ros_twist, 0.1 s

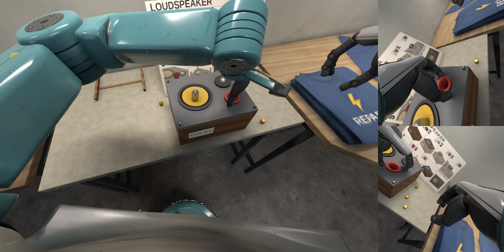R 484 -321 211, 0 0 -100, 94 34 0, 35, tips 15 22 124, 21 71 125, 4 72 126. L 485 -104 131, -1 0 -100, -90 43 0, 48, tips 15 -15 124, 21 -78 125, 4 -78 125. Base. Camera 198 5 425, 51 4 -86, 8 -100 0

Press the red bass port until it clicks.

right_twist: {linear: {x: 0.000, y: 0.000, z: 0.000}, angular: {x: 0.00, y: 0.00, z: 0.00}}
right_gripper: {position: 0.035}
right_thumb: {thumb_x: 0.000, thumb_y: 0.000, thumb_z: 0.000}
right_index: {index_x: 0.000, index_y: 0.000, index_z: 0.000}
right_middle: {middle_x: 0.000, middle_y: 0.000, middle_z: 0.000}
left_twist: {linear: {x: -0.005, y: 0.000, z: 0.057}, angular: {x: 0.00, y: 0.00, z: 0.00}}
left_gripper: {position: 0.048}
left_thumb: {thumb_x: 0.000, thumb_y: 0.000, thumb_z: 0.000}
left_index: {index_x: 0.001, index_y: -0.010, index_z: 0.000}
left_middle: {middle_x: 0.000, middle_y: 0.000, middle_z: 0.000}
cmd_vel: {linear: {x: 0.000, y: 0.000}, angular: {z: 0.00}}
